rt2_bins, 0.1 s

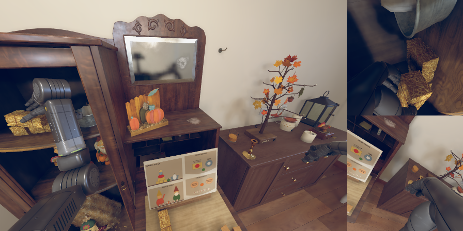R 314 -397 487, 0 0 -100, 99 14 0, 96, tips 15 -12 123, 21 106 124, 4 106 125, -13 107 122, -28 104 102. L 448 590 561, -34 80 -50, -93 -36 5, 46, tips 15 -17 124, 21 -77 125, 4 -78 126, -12 -73 122, -27 -74 109. Base. Camera 83 6 767, 89 6 -45, 7 -100 0

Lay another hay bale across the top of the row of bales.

0 128 128 128 128 128 128 0 128 128 128 128 128 128 128 128 128 128 128 128 128 128 128 134 136 127 117 126 132 172 128 128 128 128 128 128 128 128 128 128 128 128 128 128 128 128 128 128
